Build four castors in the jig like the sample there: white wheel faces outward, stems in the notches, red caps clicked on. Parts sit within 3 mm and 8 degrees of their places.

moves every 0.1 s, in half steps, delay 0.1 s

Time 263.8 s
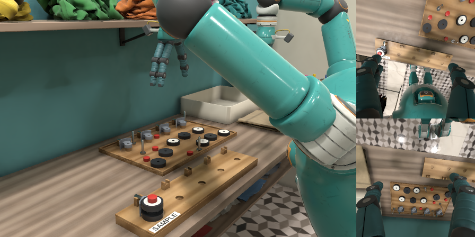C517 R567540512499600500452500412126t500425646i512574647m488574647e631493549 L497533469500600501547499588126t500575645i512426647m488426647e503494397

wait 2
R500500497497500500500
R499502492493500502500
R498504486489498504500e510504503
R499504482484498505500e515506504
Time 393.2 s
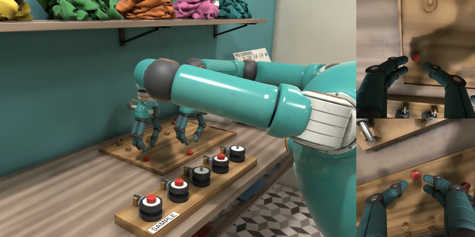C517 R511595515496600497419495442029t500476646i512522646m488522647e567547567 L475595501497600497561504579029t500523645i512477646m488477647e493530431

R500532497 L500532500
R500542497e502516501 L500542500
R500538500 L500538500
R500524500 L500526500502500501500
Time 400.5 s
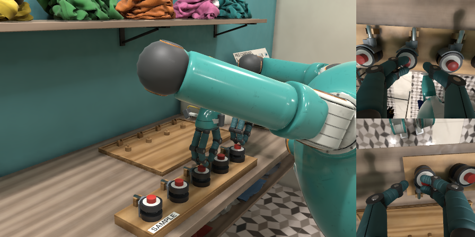C517 R551589500496600496437495423024t500477646i512518645m488518645e574544573 L520589461496600496561505579027t500523645i512479646m488479646e494518395

R482484478m500510503 L483484477i500498501
R482498474i500498499m500498499 L482498474i500501499m500502499
R488512483i500494498m500494497 L489514484i500502498m500503498
R495522494m500493498 L495522496
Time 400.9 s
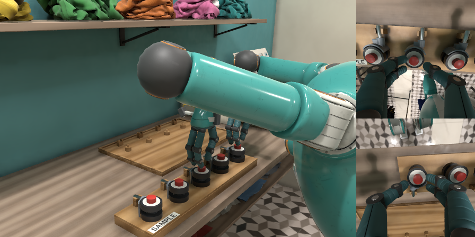C517 R548587496497600497437496423033t500477646i512527648m488527649e570542569 L517587457497600497561504579030t500523645i512477648m488476648e495518389

R500524500m500496499 L498524499i500501499
R500518500 L501518498
R500508500
L500502500
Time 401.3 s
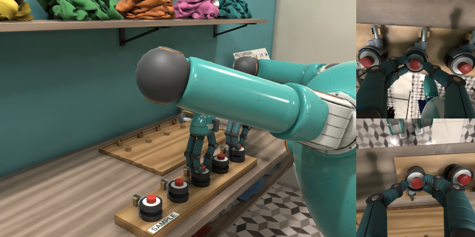C517 R548592496497600497436496423028t500477646i512523647m488522647e569545569 L517591456497600497561504579028t500523645i512478647m488478647e495520388

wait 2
Rt500505500i500494500m500494500 Lt500496500i500505500m500505500
hold
Rt500505500i500494500m500494500 Lt500496500i500505500m500505500
Rt500501500i500494500m500494500 Lt500496500i500505500m500506500
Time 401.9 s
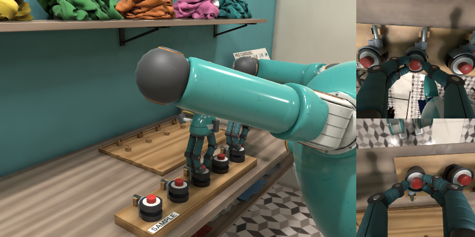C517 R548592496497600497437496423021t500480646i512519647m488518647e569545569 L516592456497600497561504579022t500520645i512481647m488481647e495520388

Ri500494499m500494499 Lt500496500i500505500m500505500
Rt500503499i500498499m500498499 Lt500501500i500505500m500506500
Rt500508497i500496498m500496498 Lt500498499i500501499m500502499
Rt500513495i500493497m500493497 Lt500493497i500504498m500504498
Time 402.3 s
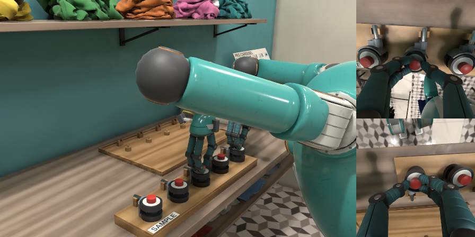C517 R548591496497600497437496423016t500481646i512514647m488514647e569545569 L517591456497600497561504579017t500520646i512485647m488485647e495520388

Rt500514494i500491496m500491496 Lt500487495i500506497m500506497
Rt500512495i500491496m500490496 Lt500485495i500509497m500509496
Rt500511496 Lt500486495
Ri500491497
